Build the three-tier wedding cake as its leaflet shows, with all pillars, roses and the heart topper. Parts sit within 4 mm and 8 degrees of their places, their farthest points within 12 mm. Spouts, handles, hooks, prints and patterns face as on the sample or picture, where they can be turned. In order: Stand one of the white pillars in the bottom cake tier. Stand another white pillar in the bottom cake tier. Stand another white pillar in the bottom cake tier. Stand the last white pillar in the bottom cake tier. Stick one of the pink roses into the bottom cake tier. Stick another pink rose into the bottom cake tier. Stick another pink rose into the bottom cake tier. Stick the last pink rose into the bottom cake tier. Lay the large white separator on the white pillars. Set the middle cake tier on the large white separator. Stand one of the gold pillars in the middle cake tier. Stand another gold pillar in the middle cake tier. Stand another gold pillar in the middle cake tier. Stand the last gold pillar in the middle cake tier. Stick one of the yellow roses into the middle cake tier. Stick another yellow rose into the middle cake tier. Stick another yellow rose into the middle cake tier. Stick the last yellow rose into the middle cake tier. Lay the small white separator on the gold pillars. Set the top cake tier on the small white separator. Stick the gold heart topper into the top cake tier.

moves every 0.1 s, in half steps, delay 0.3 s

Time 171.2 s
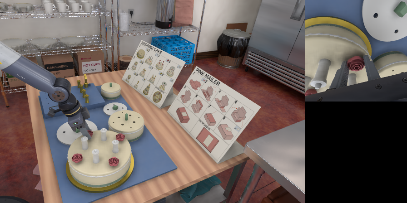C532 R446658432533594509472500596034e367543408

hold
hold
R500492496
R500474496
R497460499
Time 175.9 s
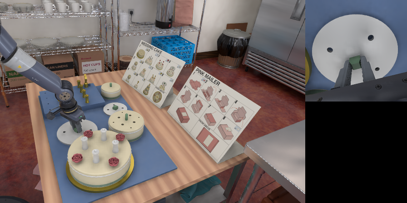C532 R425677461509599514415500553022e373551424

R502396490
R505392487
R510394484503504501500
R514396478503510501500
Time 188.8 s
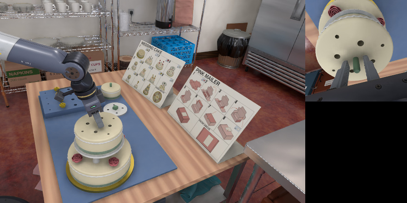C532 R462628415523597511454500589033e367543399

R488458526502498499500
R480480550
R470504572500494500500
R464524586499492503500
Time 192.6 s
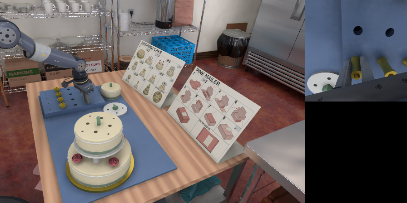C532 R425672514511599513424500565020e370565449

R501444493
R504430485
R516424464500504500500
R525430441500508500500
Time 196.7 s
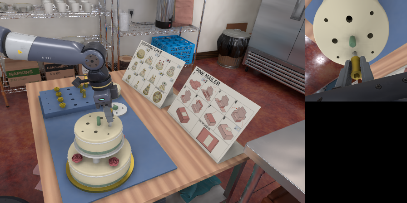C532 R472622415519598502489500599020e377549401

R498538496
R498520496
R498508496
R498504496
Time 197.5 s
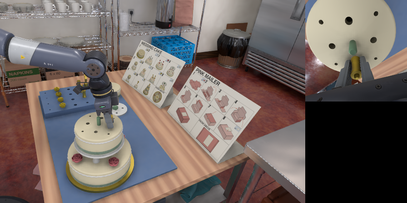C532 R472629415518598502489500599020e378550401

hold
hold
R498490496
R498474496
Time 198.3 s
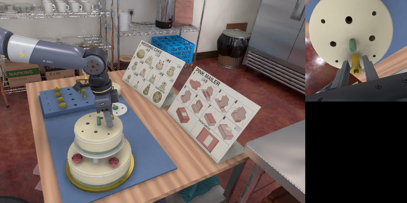C532 R472625415518598502489500599031e378550401

R477472540500496500500
R465496566500492500500
R458518583501488502500
R454528589501482502500
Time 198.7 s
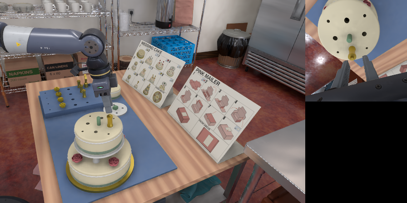C532 R470612418518598502489500599031e375548402

R454536589500478500500
R453538587502478499500
R453540587503478501500
R453538587501476502500
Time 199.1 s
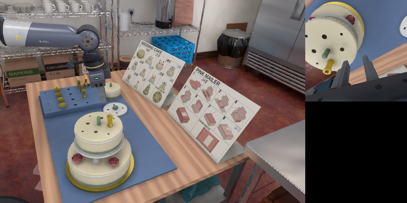C532 R462616437517599503478501598031e370545408

R456540588500476500500
R454540589502476499500
R453538587502478499500
R453538587501478502500
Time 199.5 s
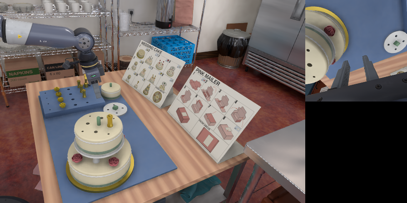C532 R452624457516599506461501592031e366544414

R455540586501476502500
R455540586500476500500
R453540587502478499500
R452538590502478499500
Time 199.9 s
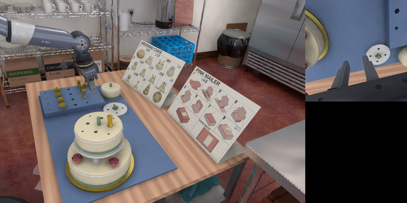C532 R442632477514599509446500584031e364546422

R454538589501476502500
R454538589501476502500
R454538584502478499500
R452538585502480499500
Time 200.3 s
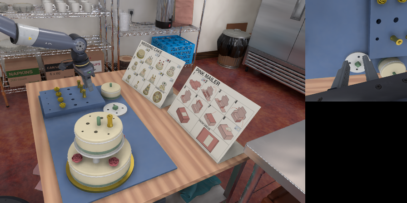C532 R432641497513599511432501573031e364549431

R457542581502482499500
R461546572500488500500
R470552552501494502500
R483560528
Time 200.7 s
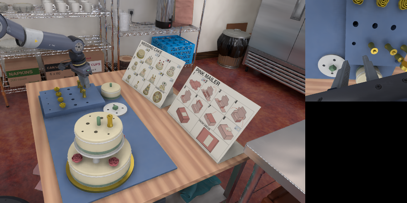C532 R423649517511599513421501561031e364556443

R493562508
R497560499
R498550496
R500534496
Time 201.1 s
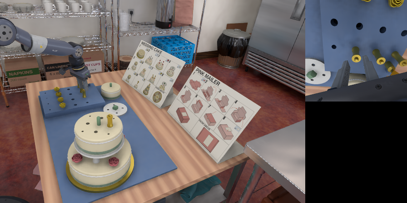C532 R418661527510599513419500558031e365564452

R500520496
hold
R498500496
hold
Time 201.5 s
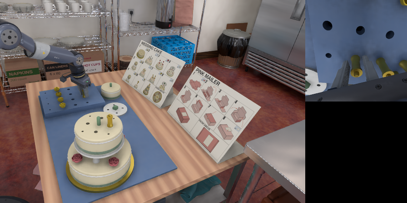C532 R417671527510599514419500558031e367568455

hold
hold
hold
hold
hold
R498500496500500500469
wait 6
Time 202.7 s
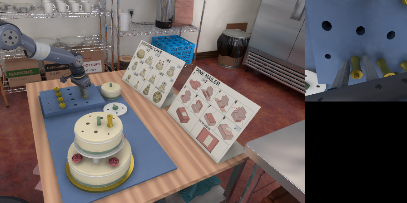C532 R417672527510599514419500558031e367568456

hold
hold
hold
R498490496
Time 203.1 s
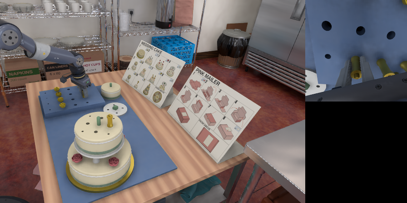C532 R417672527510599514419500558019e367568456

R498472496
R499454494
R500442491
R508436474
R517438447
R526442425
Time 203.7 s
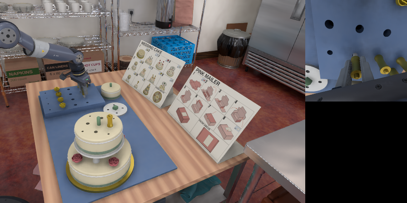C532 R417666527510599514419500558019e366566454

R531450412500502500500
R531456407
R532456405500504500500
R534456404
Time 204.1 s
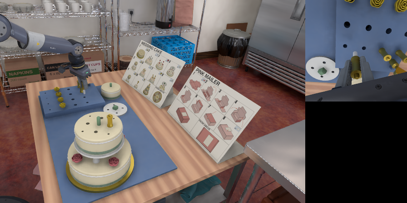C532 R421653518510599514419500558019e364557445

R534458404499502498500
R534458404499502498500
R534456404500504500500
R532456405
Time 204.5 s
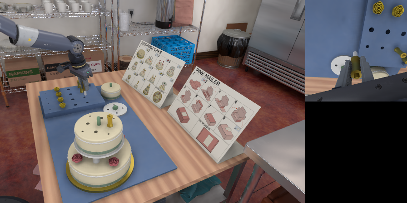C532 R428643498510598514420500560019e363549433

R532456405498502501500
R534458404498504501500
R534458404
R532458405499502498500
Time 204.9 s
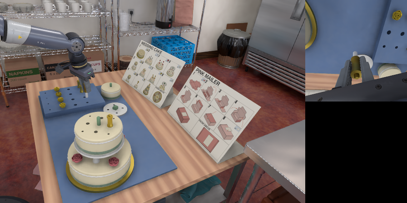C532 R435633478511598514421500562019e361544421

R533458407499502498500
R535458406500504500500
R534458404
R532458405500502500500
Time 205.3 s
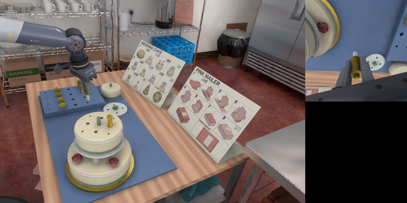C532 R442623458511598513422500563019e360541412

R534458404499504498500
R534464404
R535470401498502501500
R534484404
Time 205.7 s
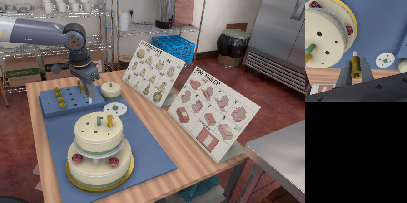C532 R450614438511598514424500565019e360540405

R532502409500502500500
R524522426
R515540448
R508544472
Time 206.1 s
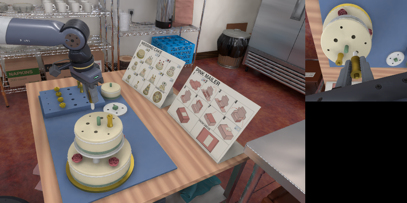C532 R457607417511599513425500566019e365542399

R503534488
R499520494
hold
hold
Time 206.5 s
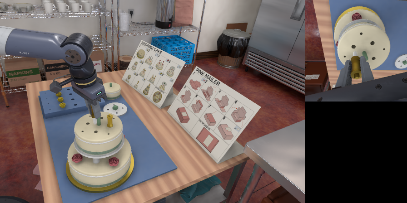C532 R461614406512598513425500567019e369544396

R498502496
hold
hold
hold
R500504496
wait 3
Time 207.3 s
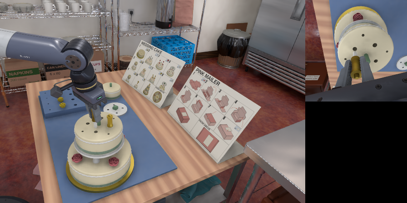C532 R461616406512598513425500567019e369544395

R498512496
R498520496
R498526496
R498524496
R498524496
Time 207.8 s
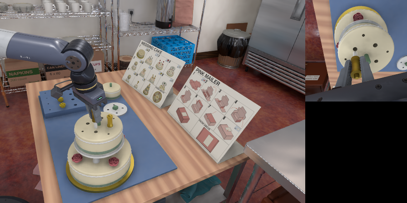C532 R461617406512598513425500567019e370544395

R500526496
R500534496
R500550496
R500560496
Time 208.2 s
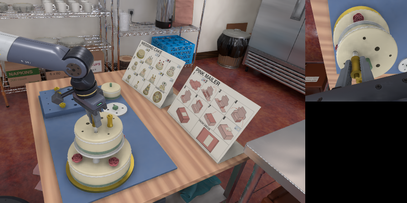C532 R461622406512598513425500567019e370545395

R498562496
R498548496
R498534496
R498520496
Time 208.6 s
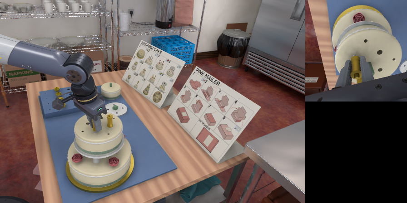C532 R461627406512598513425500567019e372546395

R498508496
R498504496
hold
hold
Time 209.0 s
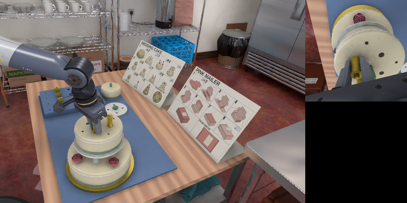C532 R461629406512598513425500567019e372546395

R498504496500500500511
hold
hold
hold
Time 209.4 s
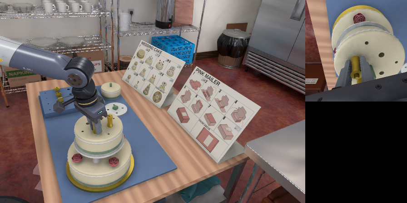C532 R461629406512598513425500567019e372546395

R498490496
R498474496
R498454496
R500436496
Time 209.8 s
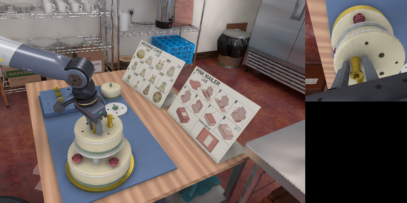C532 R461629406512598513425500567030e372546395

R495438504
R488458521
R480482547
R470506572500498500500
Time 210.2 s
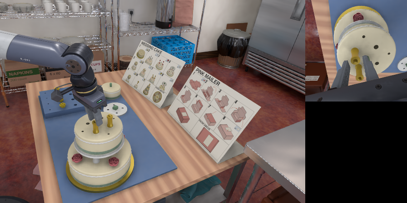C532 R461617406512598513425501567030e370544395

R465524588
R461532594501496502500
R459534595501494502500
R459532595
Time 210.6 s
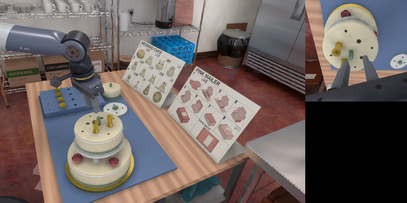C532 R456615419512598513425501566030e365542399

R459532595502496499500
R462534596502494499500
R461534594501494502500
R461534594501496502500
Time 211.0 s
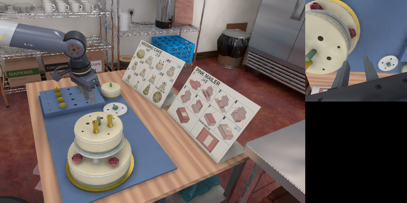C532 R448621441511599513423501564030e361541406

R459534595502496499500
R460532597502494499500
R462532596
R463532593501496502500
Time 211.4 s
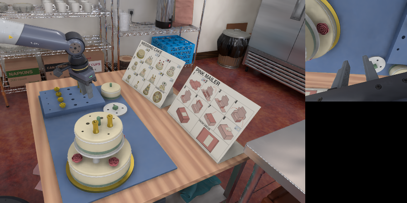C532 R440629462511599513421501561030e360541414

R459532595503494501500
R459534595502494499500
R460532597502494499500
R461532594
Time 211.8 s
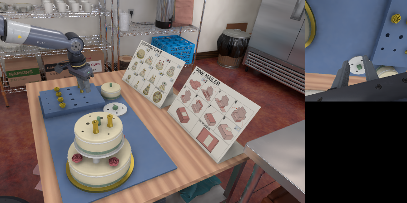C532 R432636484510599513419500558030e361544423

R459532595501496502500
R461532594501494502500
R461532594502494499500
R459534595502496499500
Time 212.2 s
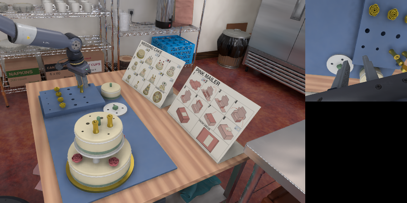C532 R423643506510599514417501555030e362549435

R461536590
R464540582500498500500
R472546562
R483558535503498501500
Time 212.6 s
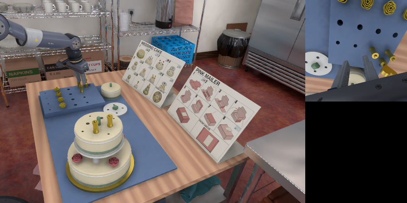C532 R415650528509599514415501552030e362558448

R493564512
R496562502
R498550496
R499538494
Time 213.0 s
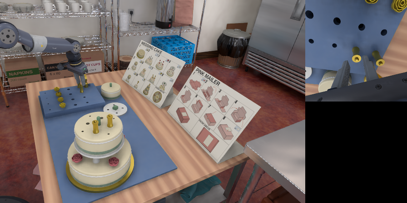C532 R411661540509599514414500551030e362569459

R499522494
hold
hold
hold
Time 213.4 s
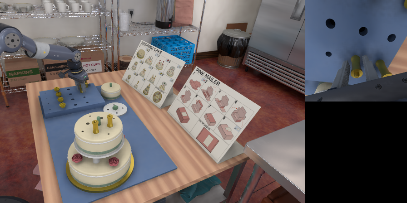C532 R410671540509599514414500551030e364573462

hold
hold
hold
hold
R498498496500500500469
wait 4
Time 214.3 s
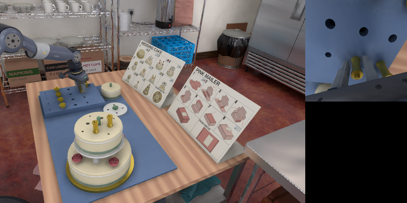C532 R410671540509599515414500551029e364574462

hold
R498492496
R497476495
R499454494
R500436491
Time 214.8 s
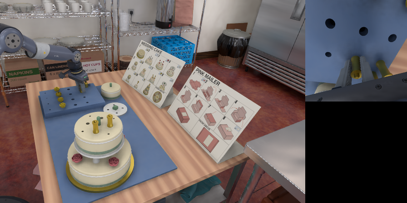C532 R410671540509599514414500551020e364574462

R508430474
R520430450
R532438427500502500500
R536448414500504500500
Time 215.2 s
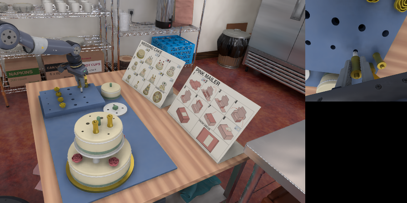C532 R411660539509599515414500551020e363570460

R539458410500504500500
R542462407500504500500
R543466404500506500500
R542466402
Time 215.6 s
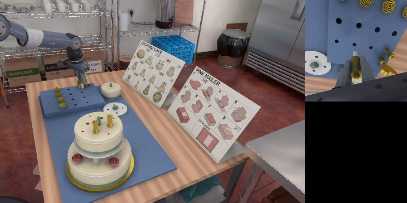C532 R418648524509598515415500553020e363559449

R541466405497504499500
R541466405497506499500
R541468405500506500500
R541468405500504500500
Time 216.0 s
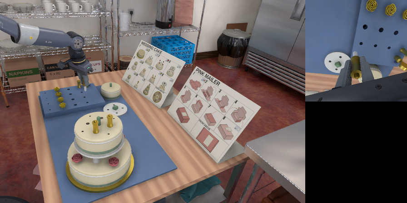C532 R427640504510598515417500556020e363551436

R543468404500504500500
R542468402500506500500
R542466402500506500500
R541466405
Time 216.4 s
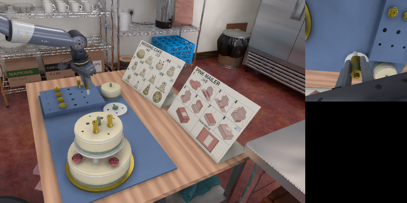C532 R436633484510598514419500559020e363546425

R541466405499504498500
R543468404497506499500
R541468405498506501500
R541470405500504500500
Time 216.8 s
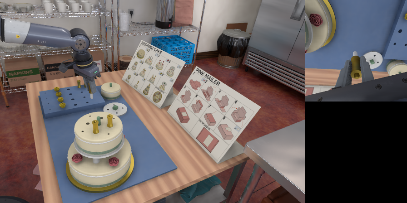C532 R445625464511598514421500561020e363543416

R541470405500504500500
R538472408500504500500
R534482419
R528492433
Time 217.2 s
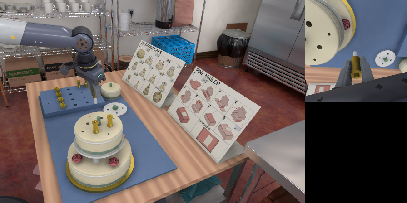C532 R454618443511598513424500564020e365543409

R519504451
R510514471
R504516485
hold
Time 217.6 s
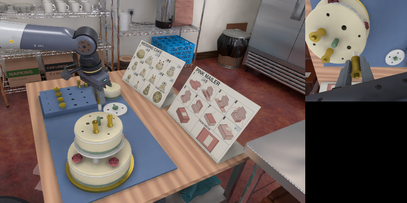C532 R461614428511598513425500566020e369544404

hold
hold
hold
hold
R500504496
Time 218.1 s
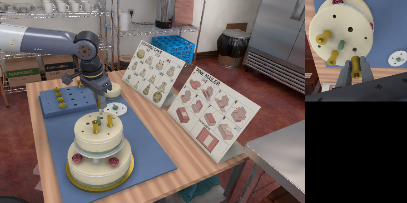C532 R462616425511599513425500566020e371545402

hold
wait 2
R499510498
R501520497
R500526496
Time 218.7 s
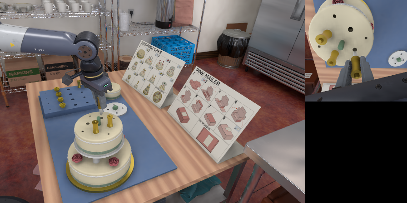C532 R462616425511599513425500566020e371545402

R500524496
R498524496
R498526496
R498536496
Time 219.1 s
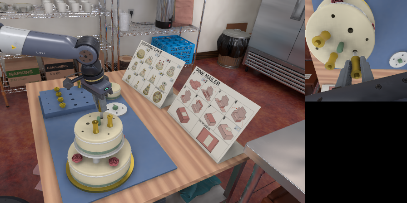C532 R462620425511599513425500566020e371546403

R498552496
R500566496
R500572496
R498560496
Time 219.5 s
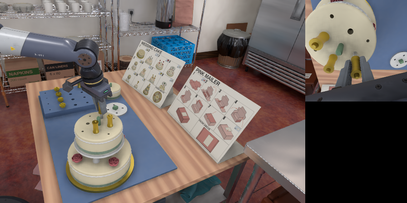C532 R462623425513598513424501566020e372546403

R498540496
R498520496
R498506496
R498504496
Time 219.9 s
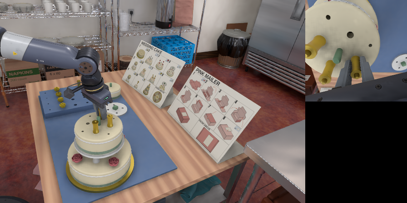C532 R462628425512598514424500566020e373547403

hold
hold
R498504496500502500511
hold
